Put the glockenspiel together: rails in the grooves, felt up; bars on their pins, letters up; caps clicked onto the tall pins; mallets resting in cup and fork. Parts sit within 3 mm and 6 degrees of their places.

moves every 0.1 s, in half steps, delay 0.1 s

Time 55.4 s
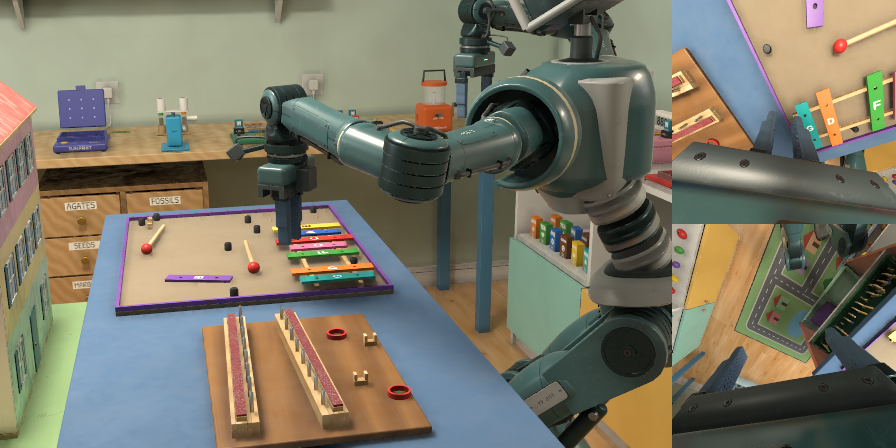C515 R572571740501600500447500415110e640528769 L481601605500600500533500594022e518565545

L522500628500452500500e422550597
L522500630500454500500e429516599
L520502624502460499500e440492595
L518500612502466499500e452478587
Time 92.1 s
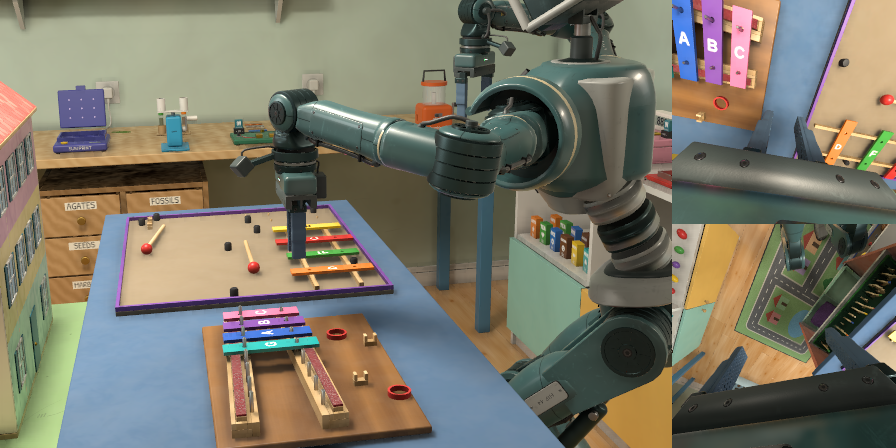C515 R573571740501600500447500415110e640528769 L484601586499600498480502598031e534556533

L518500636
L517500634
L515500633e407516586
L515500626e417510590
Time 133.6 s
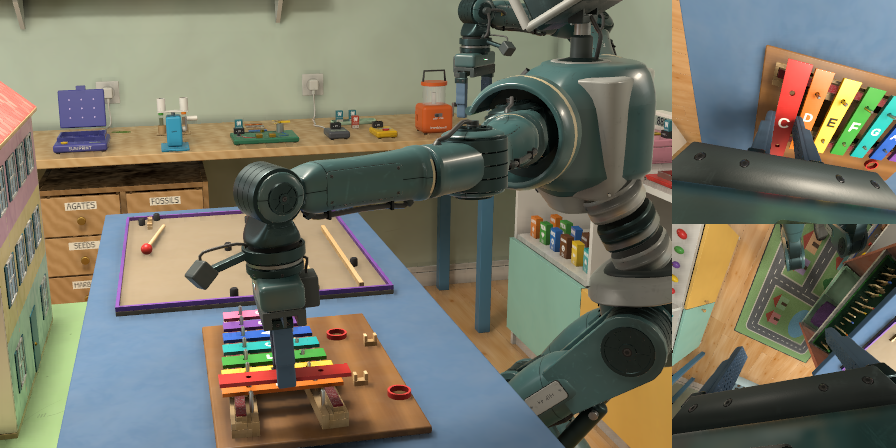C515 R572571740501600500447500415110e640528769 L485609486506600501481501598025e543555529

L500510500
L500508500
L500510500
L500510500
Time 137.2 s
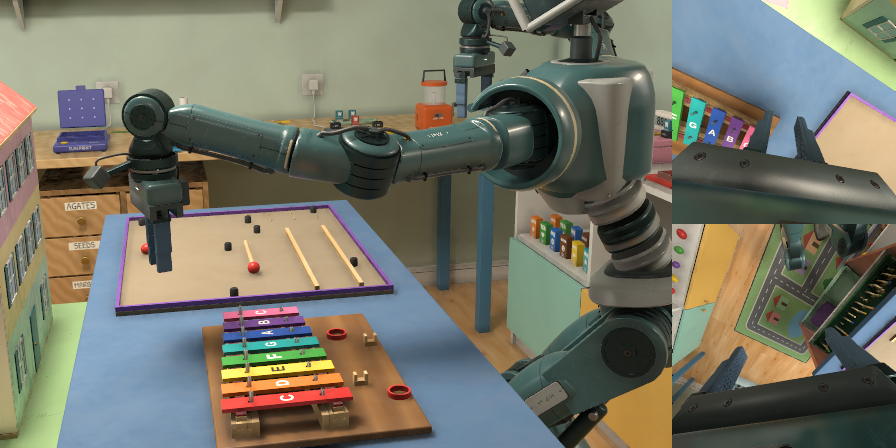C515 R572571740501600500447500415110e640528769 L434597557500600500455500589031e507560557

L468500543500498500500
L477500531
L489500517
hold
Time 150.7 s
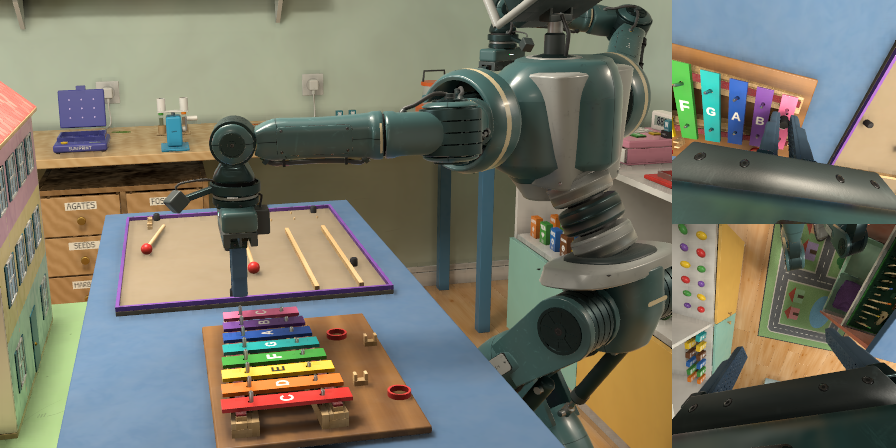C515 R592571769501600500426500433110e665528779 L464606552500600500480500598013e539551561

L496518508
L498514505497500499500
L499512503
L500510500500500500500
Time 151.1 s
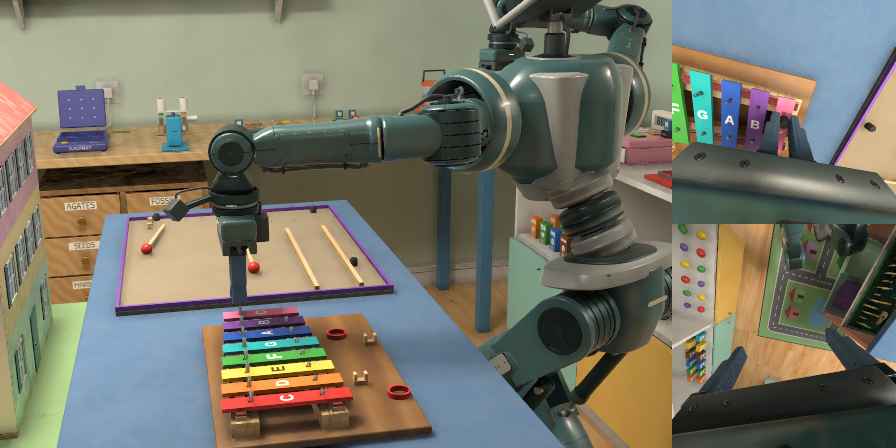C515 R592571769501600500426500433110e665528779 L464610553501600499480501598013e538551561

L500508500
L502508499
L500508500
L500510500
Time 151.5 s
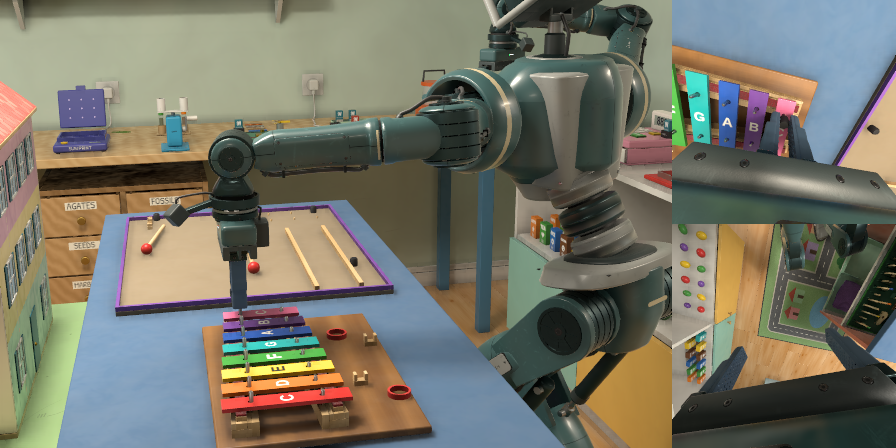C515 R592571769500600500426500433110e665528779 L464611553500600499480501598013e539552561

L498508501
L500506500
L501504502
hold
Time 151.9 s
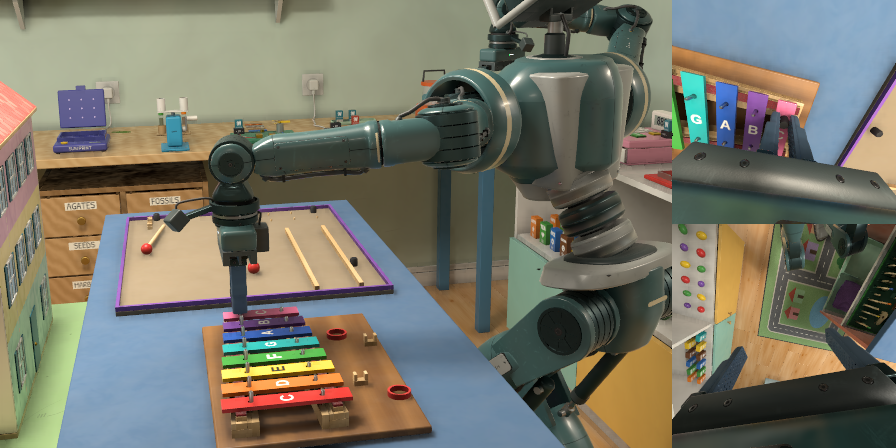C515 R592571769501600500426500433110e665528779 L464613553500600499480501598013e538552561

hold
L500502500500500500510
hold
hold
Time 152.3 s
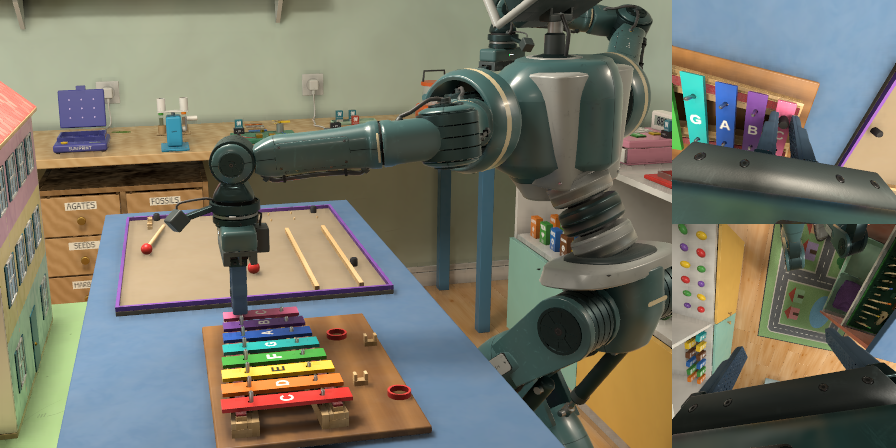C515 R592571769501600500426500433110e665528779 L464613553500600499480501598021e538552561

L500500500
L501486502e502502499
L499464503e500498500
L495448523
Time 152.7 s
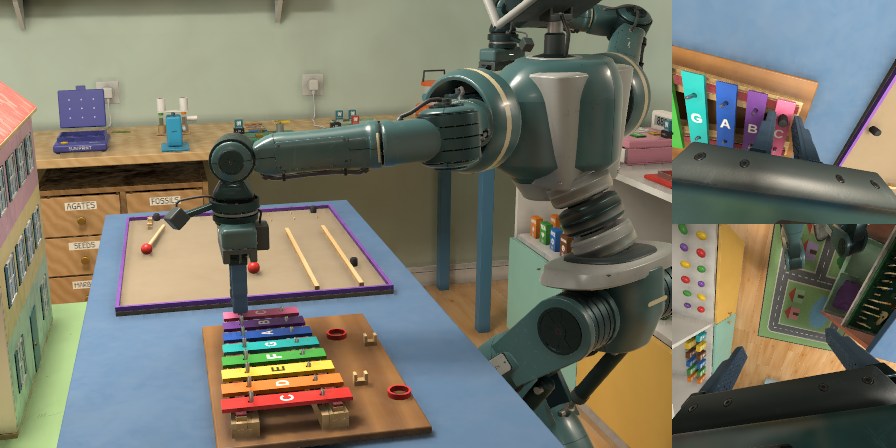C515 R592571769501600500426500433110e665528779 L464610553500600499480501598023e539552561

L491446558
L485458590
L481478610e475492507
L479492622502500499500e463502509
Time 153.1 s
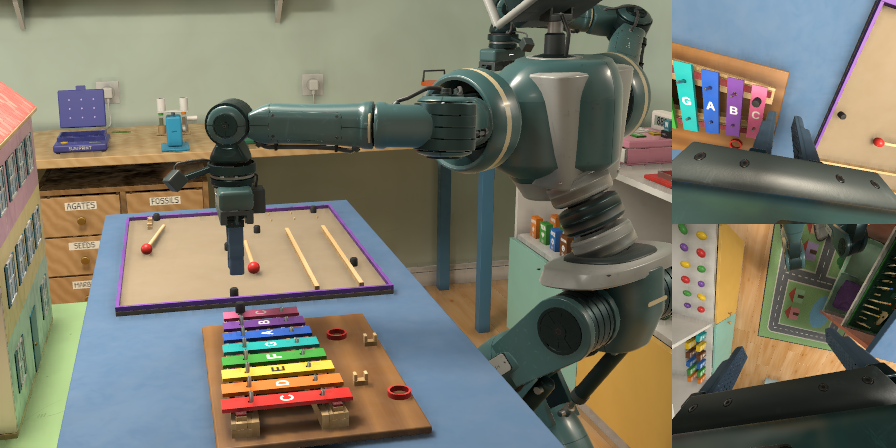C515 R592571769501600500426500433110e665528779 L461601567500600499480501598023e537549561

L478498624e450506513
L480500624e445504517
L480500624e440506521
L480500624e431508528
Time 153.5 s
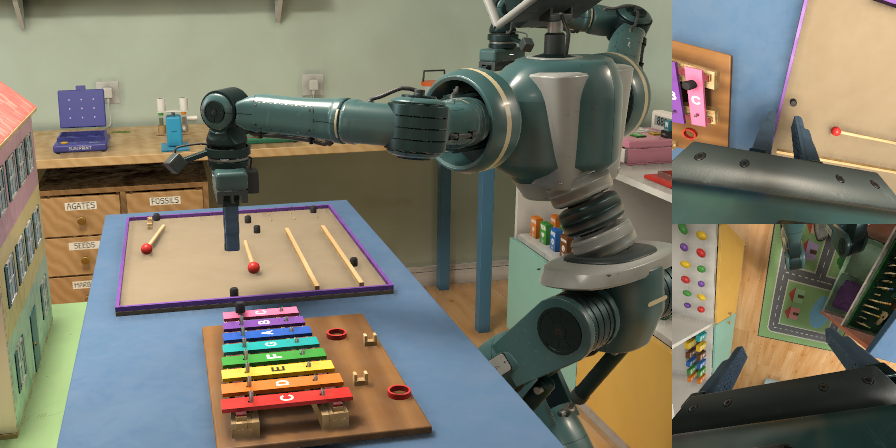C515 R592571769501600500426500433110e665528779 L457601594500600499480501598023e528549564

L478500624e427514534
L480500624
L480498624502500499500
L479498622
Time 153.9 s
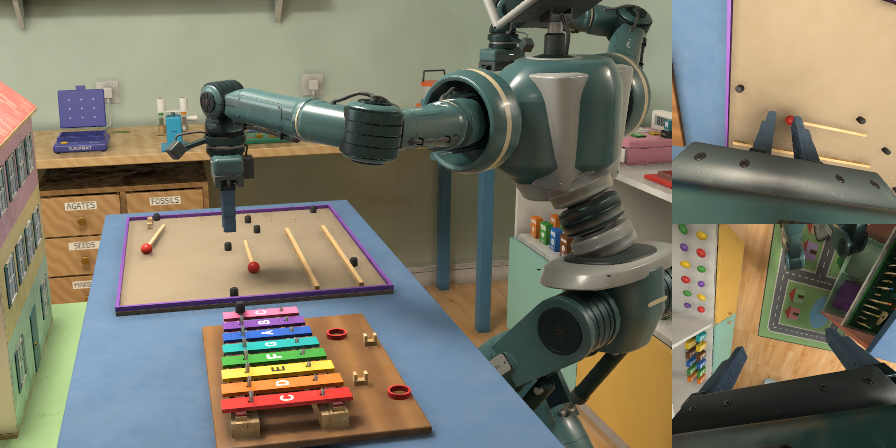C515 R592571769501600500426500433110e665528779 L452601624500600499480501598023e507553574

L479500622
L482502617
L483504608
L483508591
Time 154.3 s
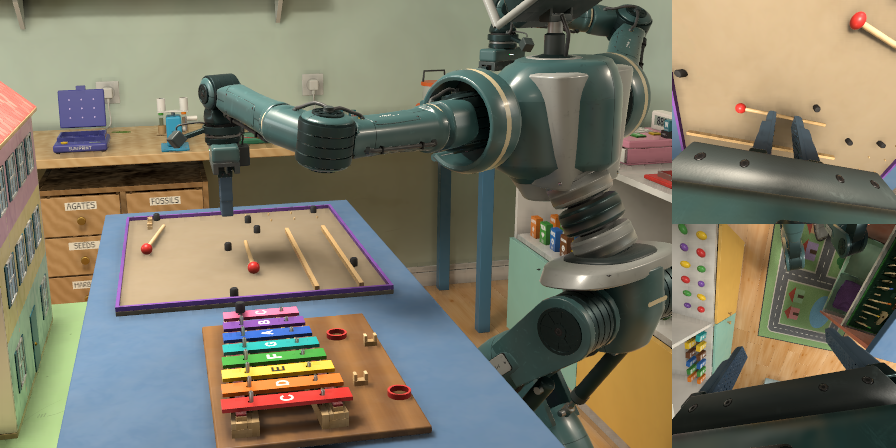C515 R592571769501600500426500433110e665528779 L447601649500600500480500598023e491559589

L487516572
L492522549
L495528527
L497522510
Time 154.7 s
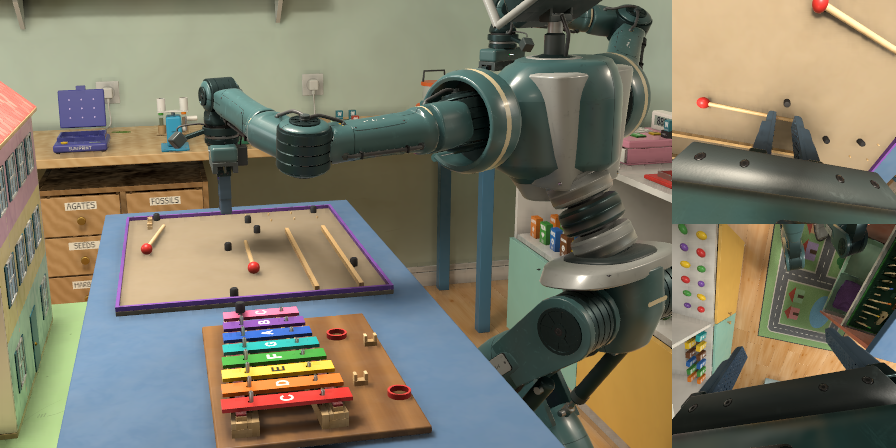C515 R592571769501600500426500433110e665528779 L445606660500600500480500598023e486562598

L501512502
hold
L500500500
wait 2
L501522502500500500503
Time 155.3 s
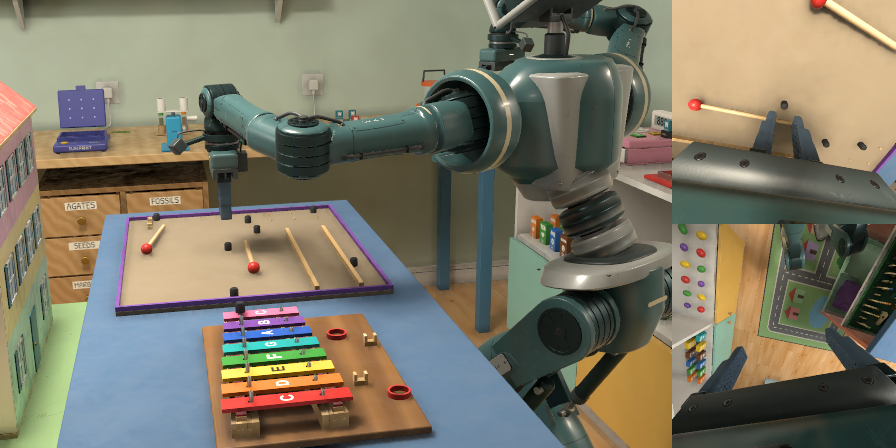C515 R592571769501600500426500433110e665528779 L445607661500600500480500598023e486563598

L501548504497500499500
L501560502
L500556500
L501546497
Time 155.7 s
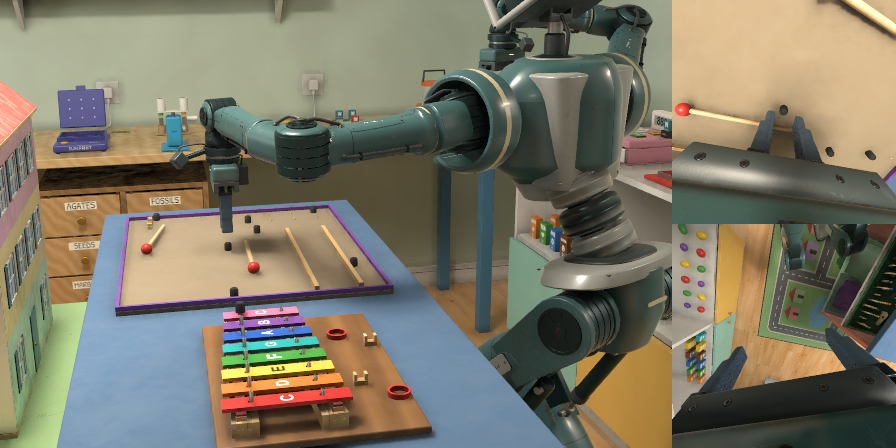C515 R592571769501600500426500433110e665528779 L445617661501600499480501598026e486564598

L500534500
L500516500
L500506500
hold
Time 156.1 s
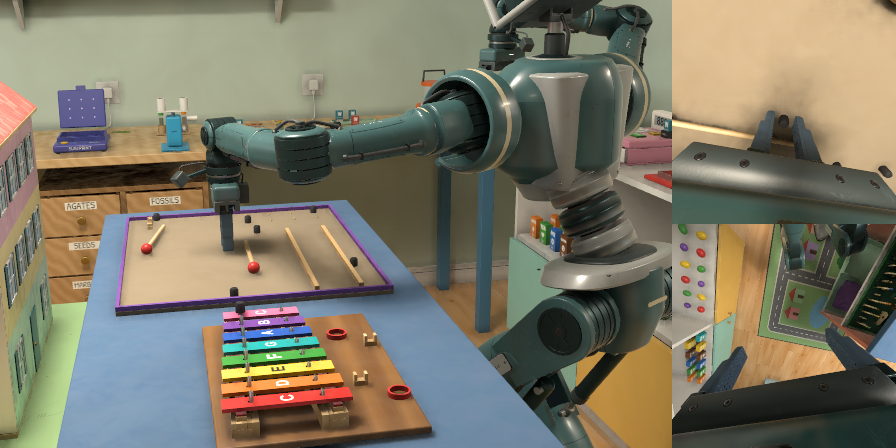C515 R592571769501600500426500433110e665528779 L445623661501600499480501598026e486565598

hold
hold
L500498500500502500474
hold
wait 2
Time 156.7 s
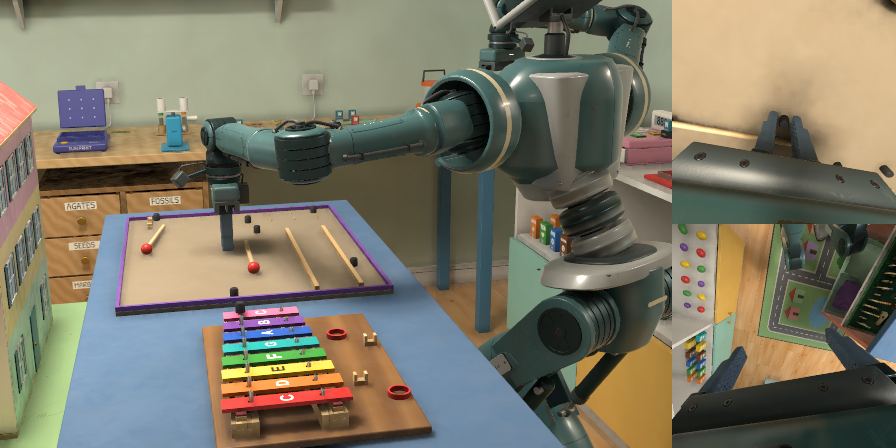C515 R592571769501600500426500433110e665528779 L445623661500600499481501598015e486565598

hold
hold
L500488500
L500464500
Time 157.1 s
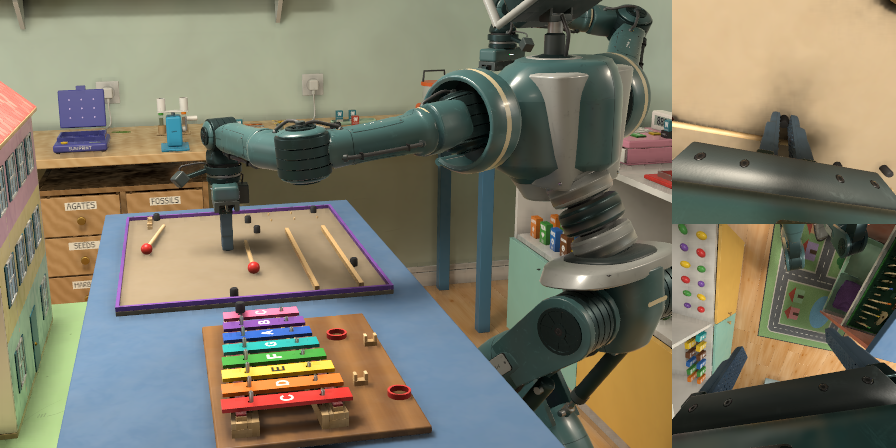C515 R592571769501600500426500433110e665528779 L445623661501600499481501598013e486565598

L503436490
L505414473
L509418442
L514442408
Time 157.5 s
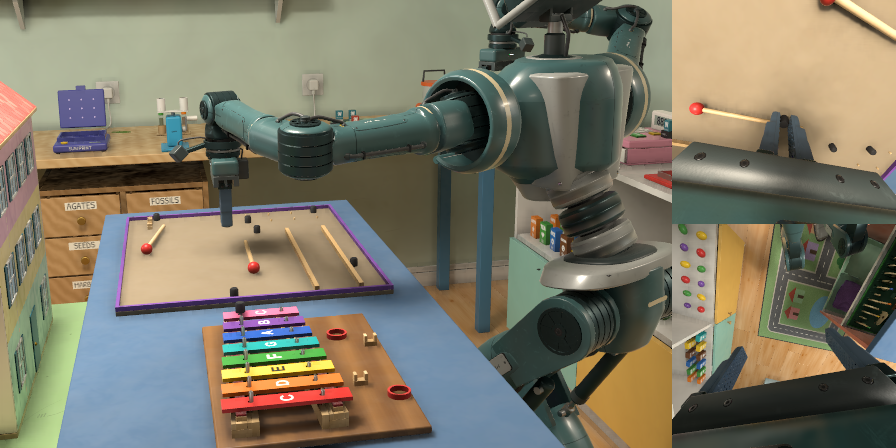C515 R592571769501600500426500433110e665528779 L446606655500600499481501598013e488561593

L519470385500500500500
L520490376e575468417
L522500376
L520502376
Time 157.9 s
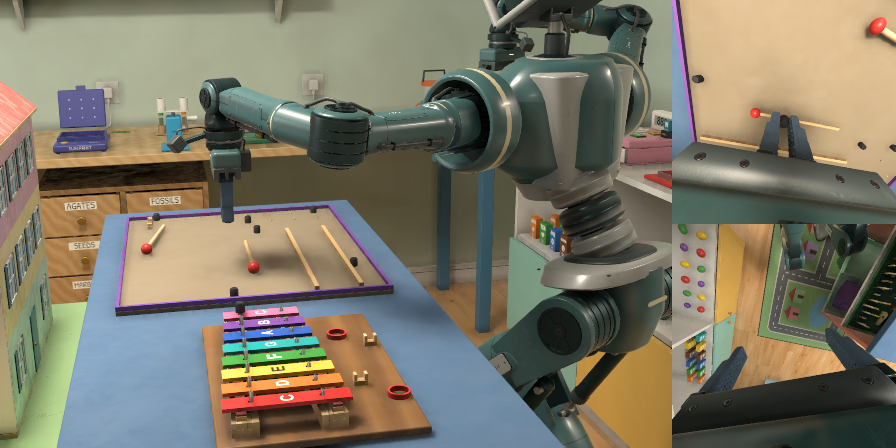C515 R592571769500600500426500433110e665528779 L450602632500600499481501598013e500555580

L520500374500500500500
L520500374
L520500374e576486463
L520500376e572496469
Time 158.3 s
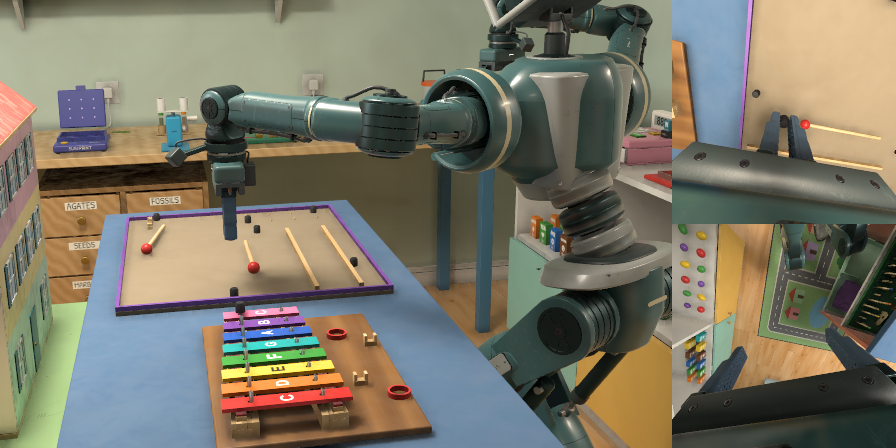C515 R592571769501600500426500433110e665528779 L455602605500600500481500598013e518549568

L520500376
L520500374
L520502374
L522500376e543502489
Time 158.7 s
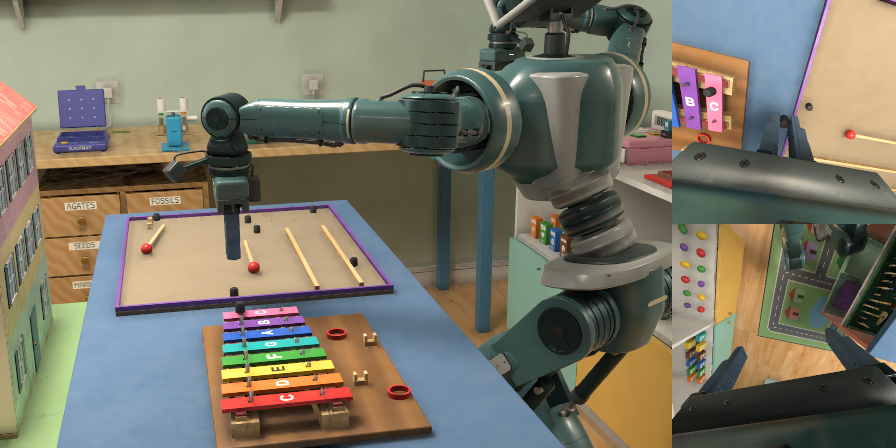C515 R592571769500600500426500433110e665528779 L459602579500600500481500598013e531548563

L520500381e529508492
L519502390500500500500
L516504406
L513508421
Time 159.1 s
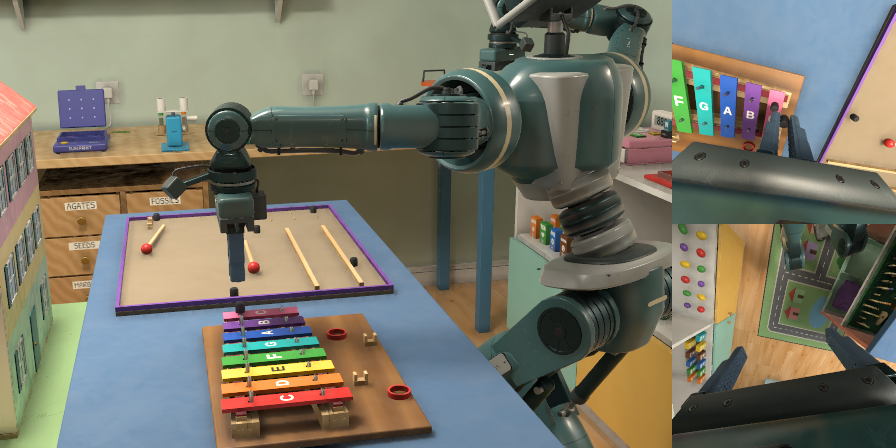C515 R592571769500600500426500433110e665528779 L464602554501600500481500598013e538549561

L508512444
L503518467
L501516485
L501508496
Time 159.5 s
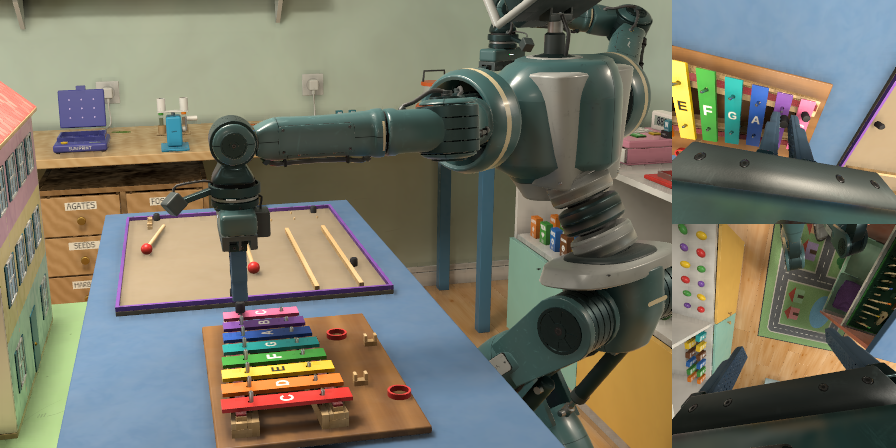C515 R592571769501600500426500433110e665528779 L465605543501600500481500598013e538550561

hold
L500500500
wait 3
L500508500
L500516500498500501500
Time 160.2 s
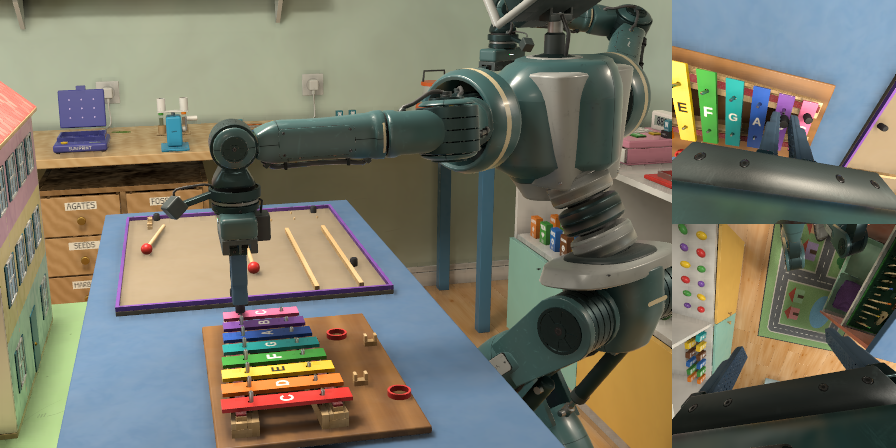C515 R592571769501600500426500433110e665528779 L465606543501600500481500598013e538550561

L500518500
L502516499
L499512498
L500510500
